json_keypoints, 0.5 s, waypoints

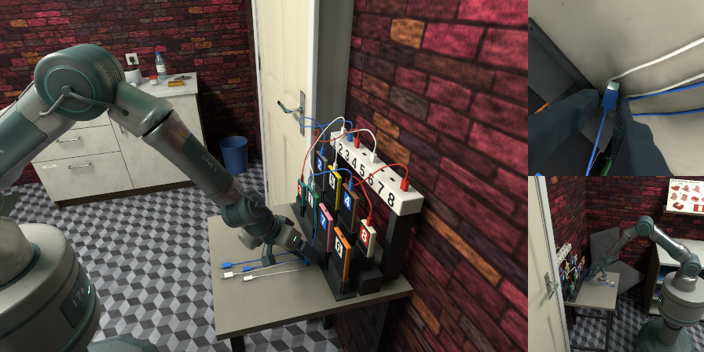R 754 -62 761, 60 6 -79, -49 82 -30, 23. Base. Camera 559 -602 1360, 15 84 -52, 97 -22 -6
{"arm": {"points": [681.6, -69.5, 856.3, 764.6, -79.4, 767.6, 743.7, -44.1, 754.5]}, "base": [0.0, 0.0, 0.000]}

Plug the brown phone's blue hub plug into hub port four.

{"arm": {"points": [686.1, -71.7, 851.2, 769.0, -81.6, 762.3, 748.1, -46.2, 749.3]}, "base": [0.0, 0.1, 0.000]}
